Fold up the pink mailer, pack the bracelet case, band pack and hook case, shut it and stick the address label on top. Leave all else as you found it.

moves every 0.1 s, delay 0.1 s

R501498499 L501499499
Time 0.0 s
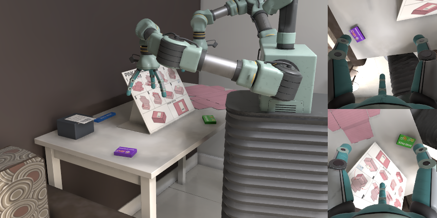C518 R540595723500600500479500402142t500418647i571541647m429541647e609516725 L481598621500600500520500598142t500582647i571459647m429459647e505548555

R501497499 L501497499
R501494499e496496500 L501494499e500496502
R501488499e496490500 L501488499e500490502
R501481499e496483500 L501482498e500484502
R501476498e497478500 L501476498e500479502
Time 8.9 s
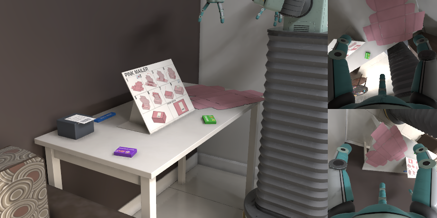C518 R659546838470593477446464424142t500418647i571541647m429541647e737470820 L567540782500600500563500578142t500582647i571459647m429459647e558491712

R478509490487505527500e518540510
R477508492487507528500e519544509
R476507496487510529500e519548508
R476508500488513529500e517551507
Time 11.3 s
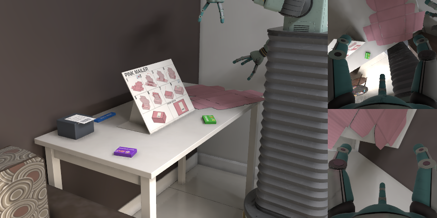C518 R621621843431567526450429550142t500418647i571541647m429541647e730574812 L567540782500600500563500578142t500582647i571459647m429459647e558491713

R478515455498481481500e455517496
R479510454499479482500e455515496
R481505455500478483500e455513496
R482501457501477485500e456510495
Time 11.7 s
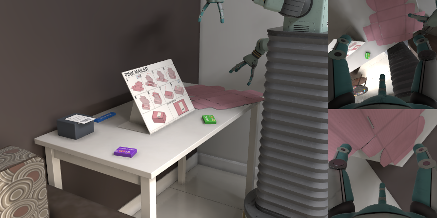C518 R613628828444582511426444539142t500418647i571541647m429541647e716581810 L567540782500600500563500578142t500582647i571459647m429459647e558491713

R483498459501477486500e457508495
R485495463502476488500e459505495
R486493465502476489500e461504495
R488491469503477490500e463502495
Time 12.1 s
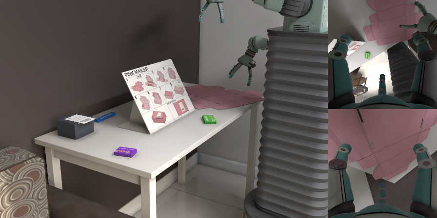C518 R607628814457590499411458516142t500418647i571541647m429541647e702584808 L567540782500600500563500578142t500582647i571459647m429459647e558491713

R489490472503478492500e465501495
R490489475504480493500e468500496
R491489479504481494500e471499496
R492489481504483495500e473499496
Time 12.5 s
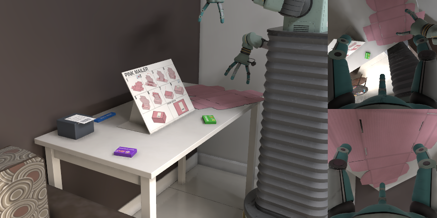C518 R604626804468594492406467490142t500418647i571541647m429541647e691585807 L567540782500600500563500578142t500582647i571459647m429459647e558491713

R493489484503484496500e477498496
R494491487503487497500e480498497
R495492489502489497500e483498497
R497494492502491498500e487499497
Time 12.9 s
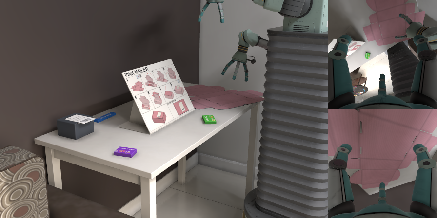C518 R601623798475596491408473470142t500418647i571541647m429541647e684585806 L567540782500600500563500578142t500582647i571459647m429459647e558491713

R498494494501494499500
hold
hold
hold
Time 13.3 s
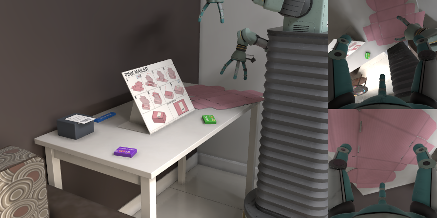C518 R600621796477597490411475462142t500418647i571541647m429541647e681584805 L567540782500600500563500578142t500582647i571459647m429459647e558491713

hold
hold
hold
R501498498
hold
hold
R501498499
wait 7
L501498497
hold
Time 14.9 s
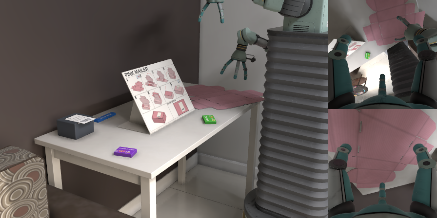C518 R600621796477597490411475462142t500418647i571541647m429541647e681584805 L567540782500600500563500578142t500582647i571459647m429459647e558491713

hold
L501498498
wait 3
L502499498
L504500499500501498500
L506502499501502496500
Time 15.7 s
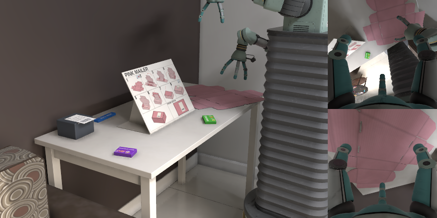C518 R600621796477597490411475462142t500418647i571541647m429541647e681584805 L567539782500600500563500578142t500582647i571459647m429459647e558490712

L508504500501503494500
L511506500502503493500e498506500
L513506501502504491500e499506501
L516506502503504489500e498507500
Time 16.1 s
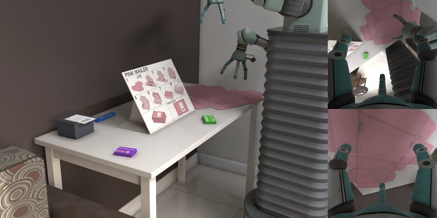C518 R600621796477597490411475462142t500418647i571541647m429541647e681584805 L569541782506600501565496576142t500582647i571459647m429459647e557492712

L519507502503505487500e498509500
R501498499501499500500 L522507503504505485500e497512500
L524507503505505483500e496514500
L526506504506505481500e495516498
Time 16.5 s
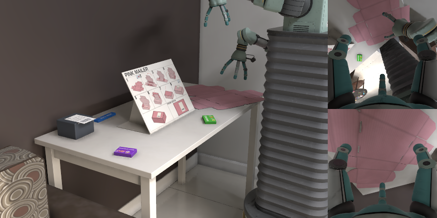C518 R600621796477597490411475462142t500418647i571541647m429541647e681584805 L576544783520598503567484572142t500582647i571459647m429459647e556494712

R500498499500500500500 L528504505507505480500e496515500
L529502506508504478500e496516500
L530499507508503477500e496519498
L530495509509501475500e496520499
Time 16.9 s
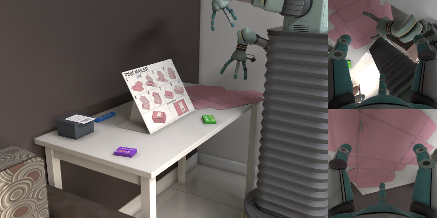C518 R600621796478597490411476462142t500418647i571541647m429541647e681584805 L585545786542590508566464566142t500582647i571459647m429459647e554499711

L530491510510500474500e496520499
L528488511511498472500e495521496
L526484513511496471500e496524497
Re497499499 L522481514511494470500e496525496
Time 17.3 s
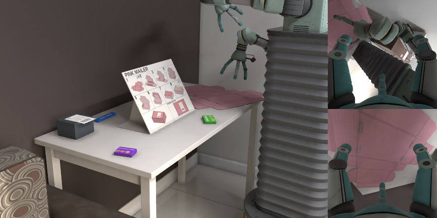C518 R600621796478597490411476462142t500418647i571541647m429541647e681584805 L596543790567573517551439560142t500582647i571459647m429459647e552506709

L517477516511492469500e497525496
L510474518510489469500e496525493
L503473520509486468500e497527495
L496474521508484468500e497527492
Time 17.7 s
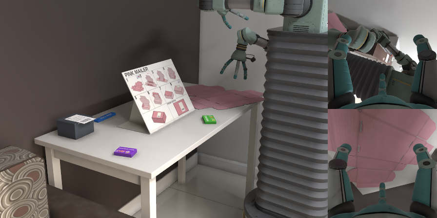C518 R600620796477597490411476462142t500418647i571541647m429541647e681584805 L603535796585542530521419554142t500582647i571459647m429459647e551513707

L489473523505481467500e498528493
L483473524501479465500e499529494
L480473524494479460500e500529492
L478473523486480454500
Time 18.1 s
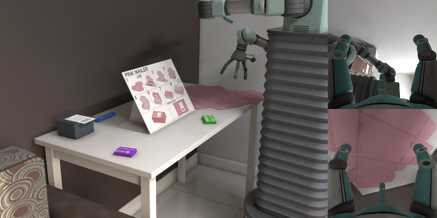C518 R600621796478597490411476462142t500418647i571541647m429541647e681584805 L600525805586506550478416549142t500582647i571459647m429459647e550522704

L477475522477482448500
L476478521472486444500
L474484520470489442500
L469493521470490442500
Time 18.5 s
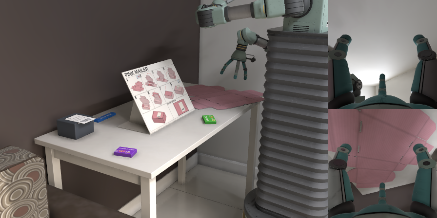C518 R600621796478597490411476462142t500418647i571541647m429541647e681584805 L591516814567476570428456553142t500582647i571459647m429459647e550531701

L462503522471488445500e508530499
L454514522473486449500
L448524521475483455500
L445533518476482459500
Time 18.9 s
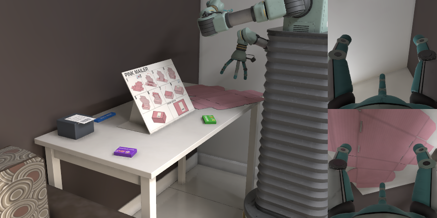C518 R600621796478597490411476462142t500418647i571541647m429541647e681584805 L578516822537469588415528545142t500582647i571459647m429459647e552541700

L445541514476481462500
L447549508477481464500
L452554502477482466500
L456559497477483468500
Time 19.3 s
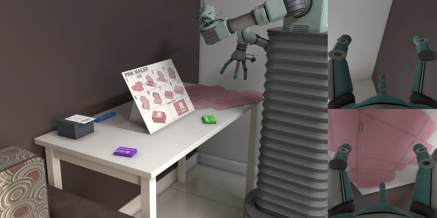C518 R600621796478597490411476462142t500418647i571541647m429541647e681584805 L558530828506486599433573514142t500582647i571459647m429459647e555550700

L460561492477483471500
L463565487477483475500e511518502
L467567483477484478500e512519503
L471568479478486481500e512519503
